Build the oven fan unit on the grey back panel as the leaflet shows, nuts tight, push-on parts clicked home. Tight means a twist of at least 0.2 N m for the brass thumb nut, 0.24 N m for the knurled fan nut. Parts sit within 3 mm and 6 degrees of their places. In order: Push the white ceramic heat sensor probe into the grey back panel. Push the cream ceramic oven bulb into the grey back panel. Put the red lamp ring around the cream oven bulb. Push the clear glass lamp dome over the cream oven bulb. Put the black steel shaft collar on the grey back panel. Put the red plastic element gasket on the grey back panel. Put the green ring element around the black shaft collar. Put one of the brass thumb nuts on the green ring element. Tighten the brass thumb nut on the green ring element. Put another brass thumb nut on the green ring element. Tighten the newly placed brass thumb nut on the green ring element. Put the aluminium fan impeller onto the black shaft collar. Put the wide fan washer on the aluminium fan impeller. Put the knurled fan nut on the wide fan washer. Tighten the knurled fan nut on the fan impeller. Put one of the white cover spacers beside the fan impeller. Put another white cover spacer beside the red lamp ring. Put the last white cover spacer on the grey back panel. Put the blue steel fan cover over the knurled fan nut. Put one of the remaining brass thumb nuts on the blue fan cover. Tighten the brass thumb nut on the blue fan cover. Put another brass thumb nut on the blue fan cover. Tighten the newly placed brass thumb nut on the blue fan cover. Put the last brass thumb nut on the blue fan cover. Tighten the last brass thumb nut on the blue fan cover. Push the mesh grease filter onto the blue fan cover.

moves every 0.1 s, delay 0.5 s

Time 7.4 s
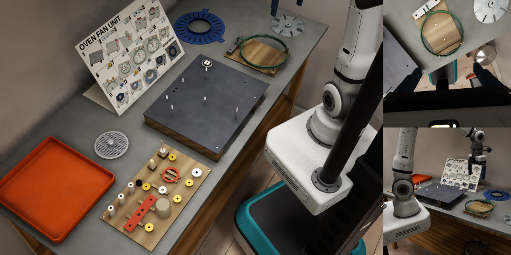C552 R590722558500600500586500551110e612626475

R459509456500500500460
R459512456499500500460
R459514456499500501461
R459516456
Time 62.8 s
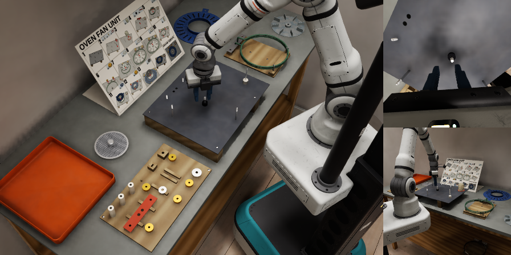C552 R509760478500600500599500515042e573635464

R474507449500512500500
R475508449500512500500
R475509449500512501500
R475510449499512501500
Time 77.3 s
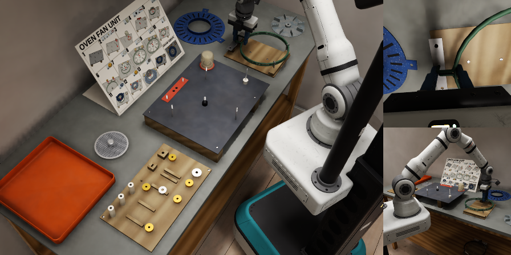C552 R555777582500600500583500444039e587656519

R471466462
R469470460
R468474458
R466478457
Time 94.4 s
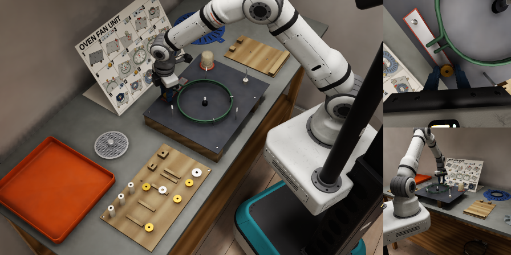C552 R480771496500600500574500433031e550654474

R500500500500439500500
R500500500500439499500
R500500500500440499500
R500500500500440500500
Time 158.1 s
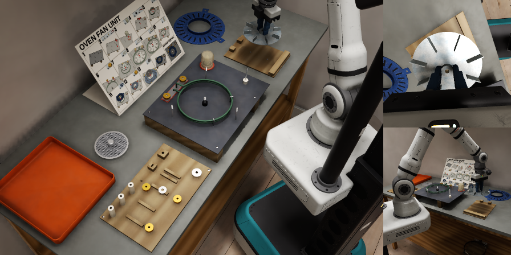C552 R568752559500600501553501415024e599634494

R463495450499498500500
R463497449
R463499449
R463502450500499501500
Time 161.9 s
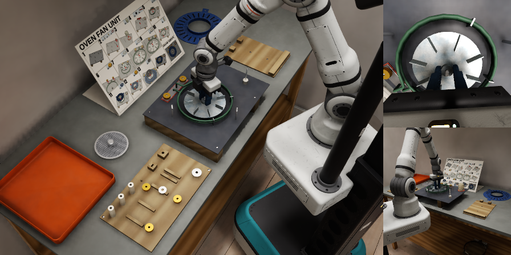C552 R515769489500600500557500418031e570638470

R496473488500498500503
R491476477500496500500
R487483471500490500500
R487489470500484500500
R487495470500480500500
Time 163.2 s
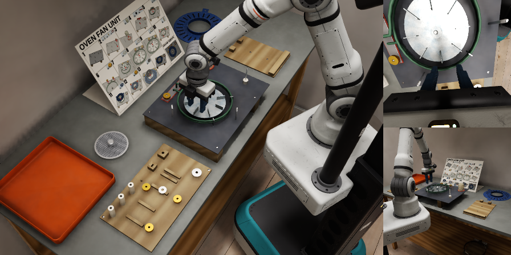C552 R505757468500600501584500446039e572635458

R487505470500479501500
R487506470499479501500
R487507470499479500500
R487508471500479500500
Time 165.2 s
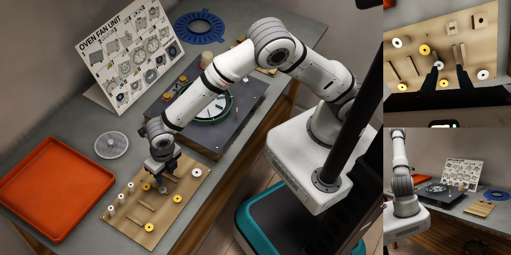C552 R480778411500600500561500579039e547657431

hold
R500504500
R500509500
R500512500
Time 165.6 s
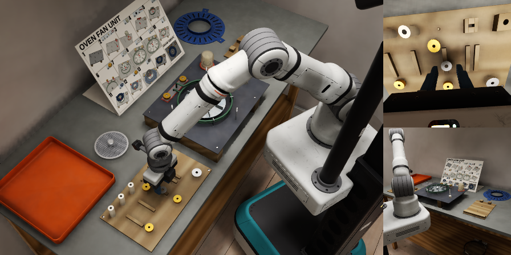C552 R479781408500600500556500583039e544660429

R500510500
R501505500
hold
R500500500
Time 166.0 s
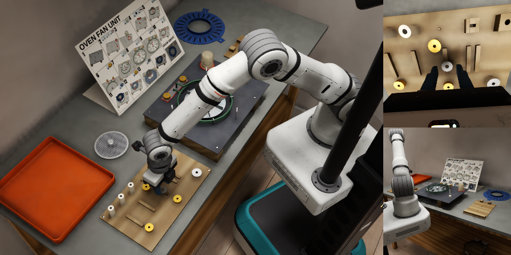C552 R479783408500600500556500583039e544661429

R500500500500500500474
hold
hold
hold
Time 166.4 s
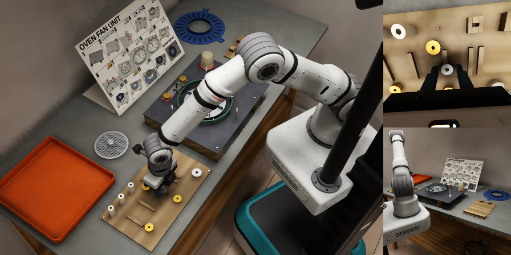C552 R479786408500600500556500583039e543662428

hold
hold
hold
hold
R500491501
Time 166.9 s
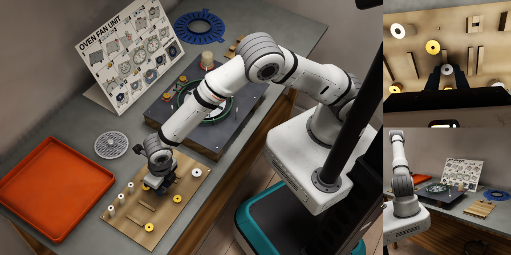C552 R479786408500600500556500583025e543662428

R502481505
R507471517
R513469530
R517470541
R520473546
R521477549
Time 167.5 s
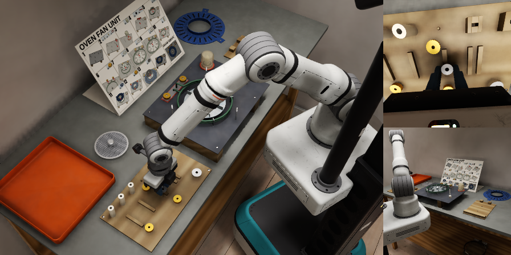C552 R479781409500600500556500583025e544660429

R521480550
R522482551
R522483551
R522484552
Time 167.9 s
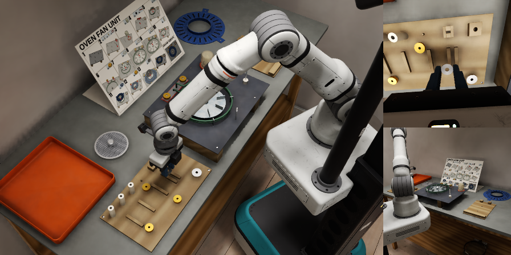C552 R485771423500600500556500583025e553649438

R522486553
R522488553
R523489553
R522490553
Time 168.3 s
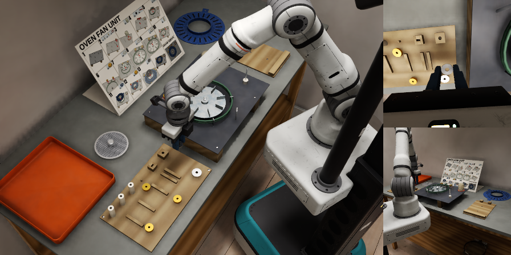C552 R494763443500600500556500583025e562640448

R522491552
R520494548
R518496542
R513500532
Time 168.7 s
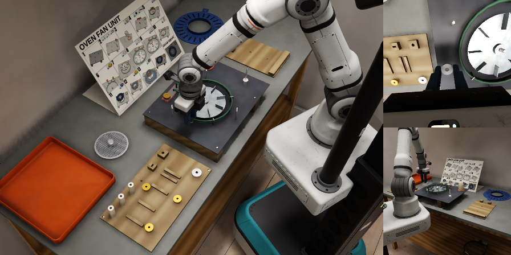C552 R504758464500600500556500583025e571635457

R509501522
R505502511
hold
R500500500
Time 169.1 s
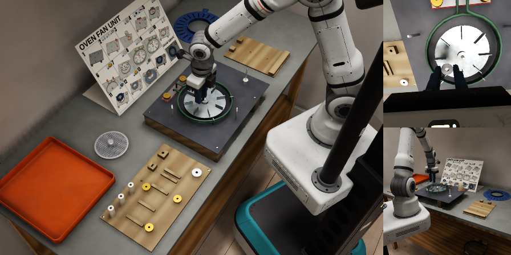C552 R512755483500600500556500583025e578633464

hold
hold
R500508500
R500515500
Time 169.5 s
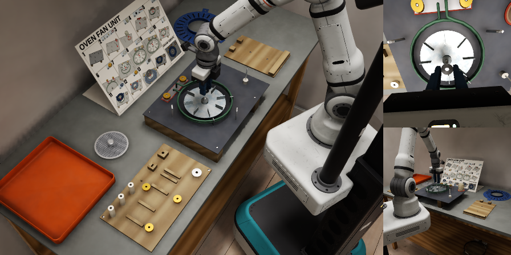C552 R515756489500600500556500583025e579633466

R499519500
R499517500
R500512500
R501507500
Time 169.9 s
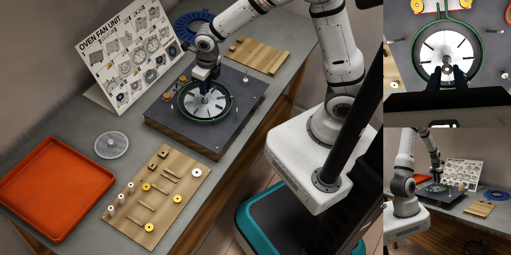C552 R515756489500600500556500583025e578633466

R500504500
R500504500
R500506500
R500507500
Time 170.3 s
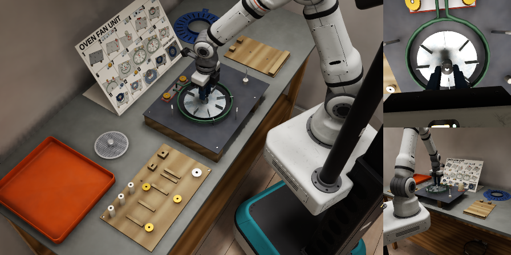C552 R515763489500600500556500583025e574635468

R501506500
R500505500
hold
hold
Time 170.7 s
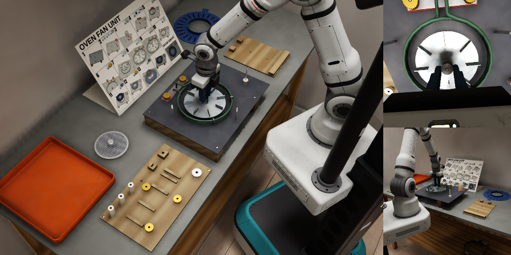C552 R515765489500600500556500583025e572636468

hold
R500499500500500500511
hold
hold
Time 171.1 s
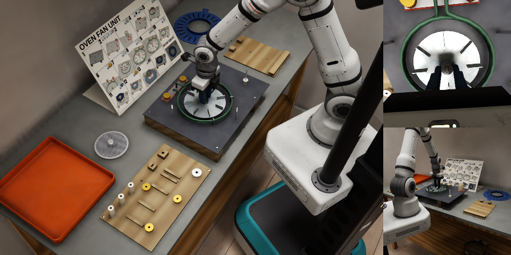C552 R515767489500600500556500583025e571637469

hold
hold
hold
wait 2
R500492499
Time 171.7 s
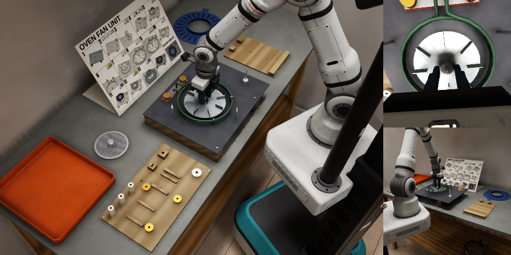C552 R515767489500600500556500583036e571637469

R500484496500500500508
R499479484500498501500
R498482471500494500500
R496486461500488500500
R495491456500483500500
R495495454499480500500
R495497453499480500500
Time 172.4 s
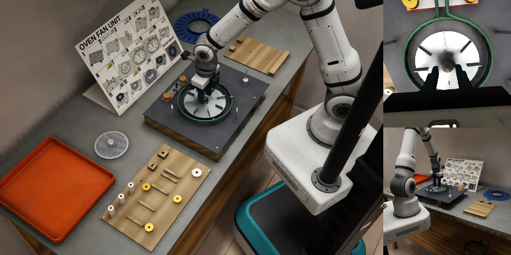C552 R515763488500600500556500583036e574635467

R495500453500480500500
R495503453500480500500
R495507453499479500500
R495510455499480500500
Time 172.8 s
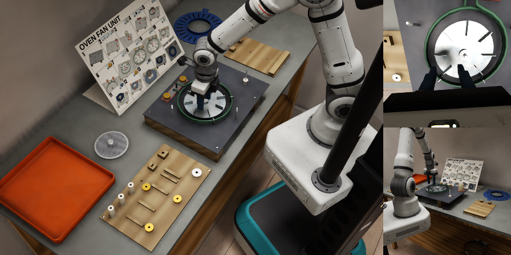C552 R512758470500600500536500593044e577633459

R495515456499480500500
R495519457500480500500
R496524460500479500500
R496527464500480500500
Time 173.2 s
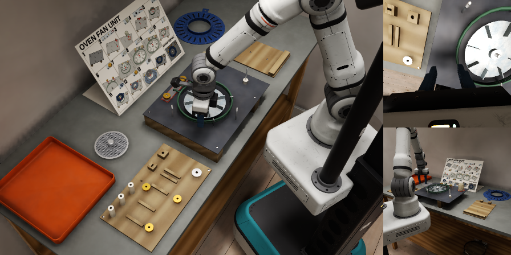C552 R510759451500600500509500600044e575633452

R497530471499482500500
R498530478499484500500
R499525487499489500500
R499518492500493500500
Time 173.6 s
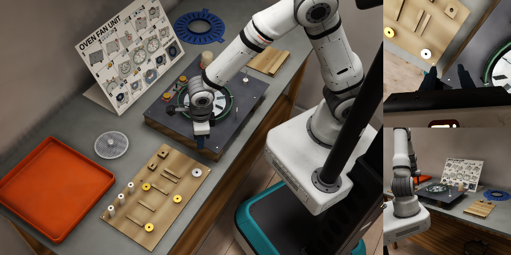C552 R508765436500600501485499599044e568637444

R499510497
hold
hold
hold
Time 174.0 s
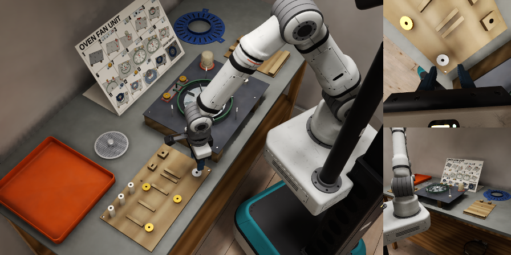C552 R507777425500600500461500592044e560644438

hold
R500506500
R500513500
R500516499
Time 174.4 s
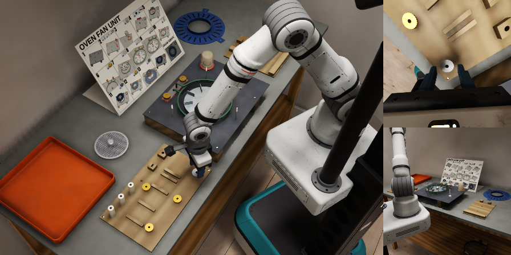C552 R506780424500600500457500590044e558645437

R500514499
R501508500
hold
hold
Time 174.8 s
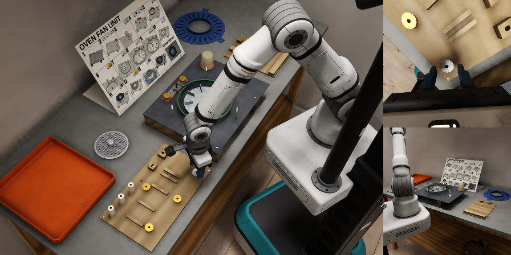C552 R506783424500600500457500590044e556646436

R500500500500500500475
hold
hold
hold
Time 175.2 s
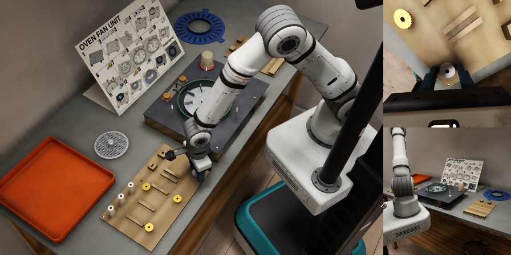C552 R506787423500600500457500590044e554649436

hold
hold
hold
hold
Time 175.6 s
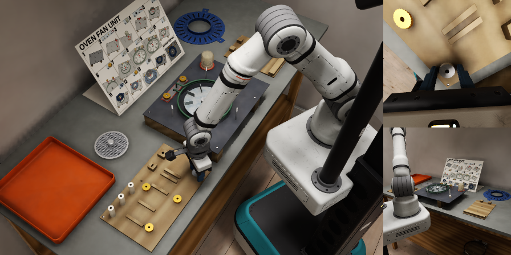C552 R506787423500600500457500590033e554649436

R500490500
R500479502500499500500
R501468509500496500500
R502463517500492500500
R502463526500486500500
R504466532500482500500
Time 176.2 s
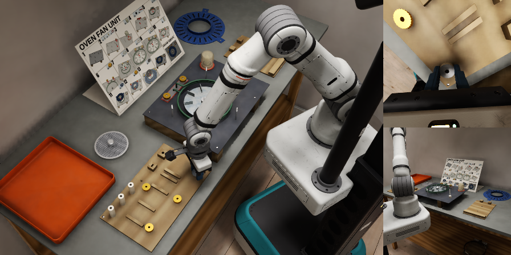C552 R506786423500600500457500590029e554648436

R504472537500481500500
R504475539500481500500
R504478541500480500500
R505481542501480499500
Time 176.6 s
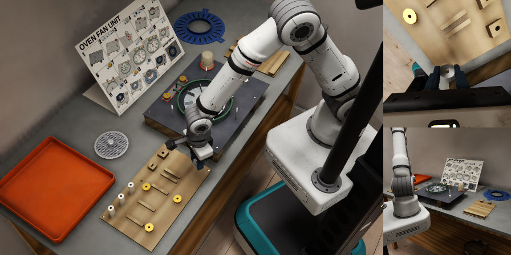C552 R507770431500600500445500583029e564640441

R505484544501480500500
R504486544501480500500
R505488545500480500500
R505490545500480500500
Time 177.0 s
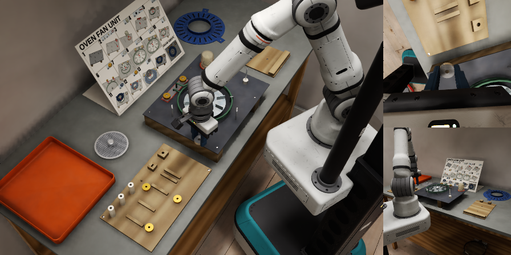C552 R509761447500600499424500565029e572634449

R505492546501480500500
R504494546501480500500
R504496542501482500500
R504499536500485500500
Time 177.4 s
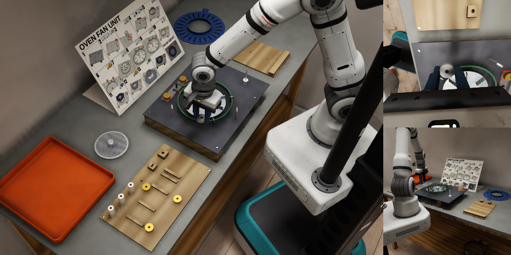C552 R511756462500600500411500545029e578632456

R503501527501489500500
R502502519501493500500
R501502510
hold
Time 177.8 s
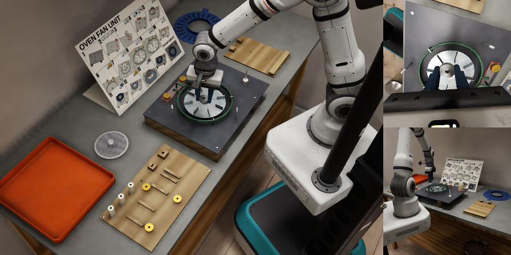C552 R514753482500600500402500517029e580632462

hold
hold
R500508500
R500516501
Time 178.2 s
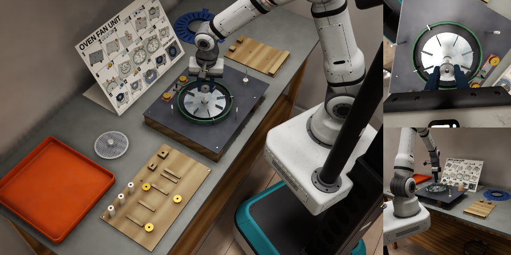C552 R515754489500600500400500509029e580632466

R500520501
R500517500
R500512500
R500508500
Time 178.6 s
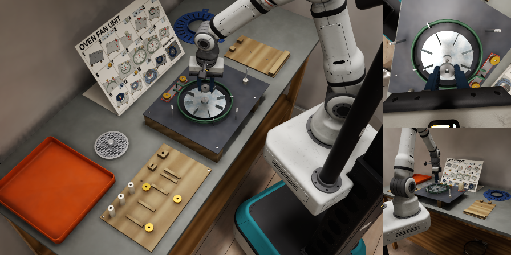C552 R515755489500600500400500509029e579632466

R500506500
R501506500
R500505499
R500505500
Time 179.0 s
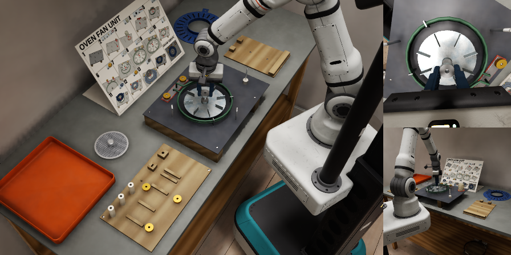C552 R515762489500600500400500509029e574635468

R500503500
hold
hold
R500501500500522500500
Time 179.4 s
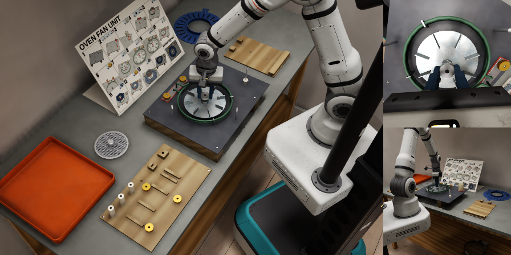C552 R515765489500600500400500509029e573636468

R500501500500544500500
R500501500500557500500
R500501500500557500500
R500501501500558500500
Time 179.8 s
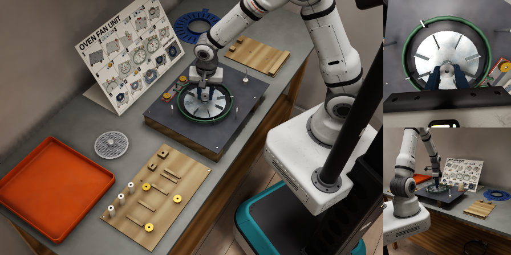C552 R515765489500600500400500509029e572636468

R500501501500558500500
R500501501500558500500
R500501501500558500500
R500501501500558500500
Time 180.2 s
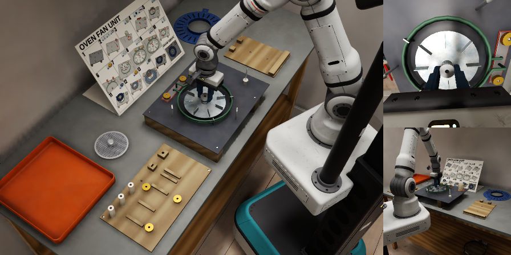C552 R515765489500600500434500575029e572636468

R500501501500558500500
R500501501500558500500
R500501501500558500500
R500501501500558500500
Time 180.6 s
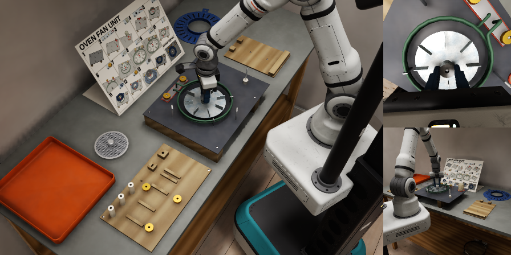C552 R515765489500600500498500600029e572636469

R500501501500558500500
R500501501500558500500
R500501501500558500500
R500501501500559500500
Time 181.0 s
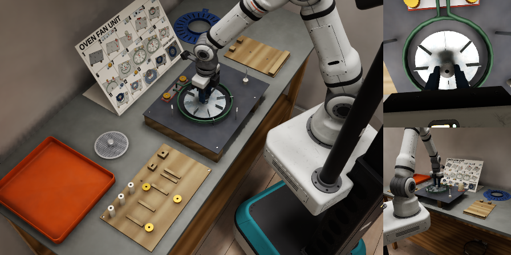C552 R515765489500600500569500572029e572636469

R500501501500559500500
R500501501500558500500
R500500501501558500500
R500500501500558500500
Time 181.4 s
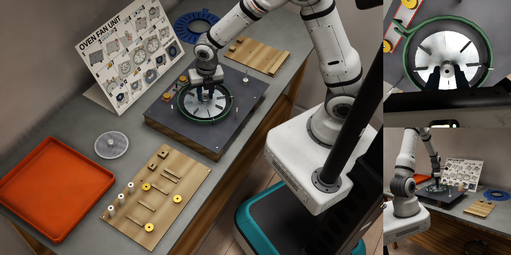C552 R515765489500600500600500491029e572636469

R500500501500558500500
R500500501500558500500
R500500501500554500500
R500500501500535500500
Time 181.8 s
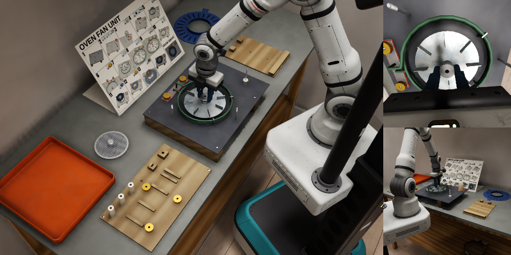C552 R515765489500600500571500429029e572636469

R500500501500515500500
hold
hold
R500500501500499500510
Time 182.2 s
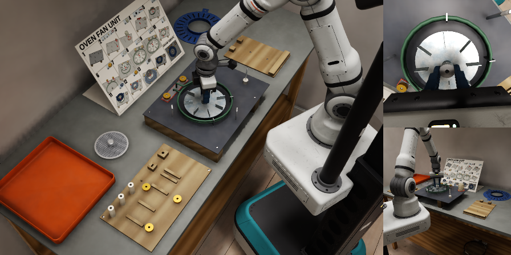C552 R515765489500600500500500400029e572636469

R500500501500494500508
R500500501500475500500
R500500501500454500500
R501500500500442500500
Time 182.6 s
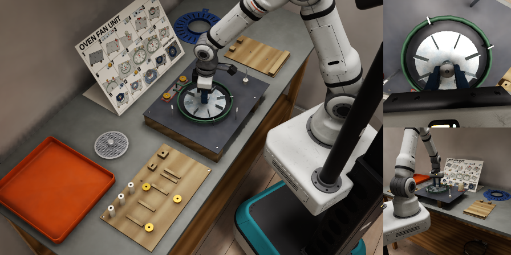C552 R515765489500600500487500401029e572636469

R501500499500440500500
R500500500500440500500
R500500500500440500500
R500500500500439500500
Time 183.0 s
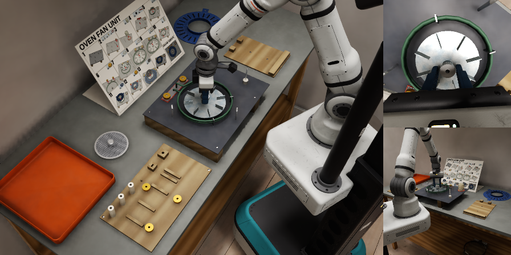C552 R514765489500600500518500402037e572636469

R500500500500439500500
R500500500500440500500
R500500500500440500500
R500500500500440500500
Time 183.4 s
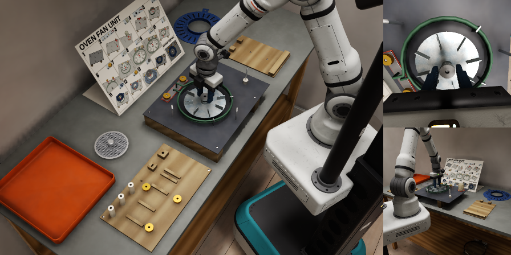C552 R515765489500600500585500447037e572636469

R500500500500440500500
R500500500500440500500
R500500500500439500500
R500499500500439500500
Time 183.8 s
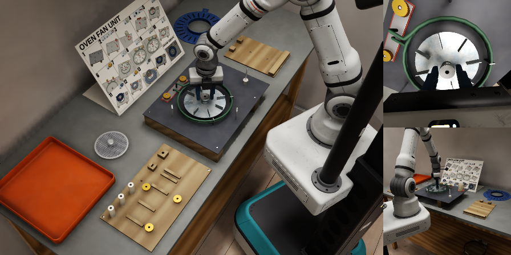C552 R515765489500600500593500537037e572636469

R500499500500440500500
R500500500500440500500
R500500500500440500500
R500500500500439500500
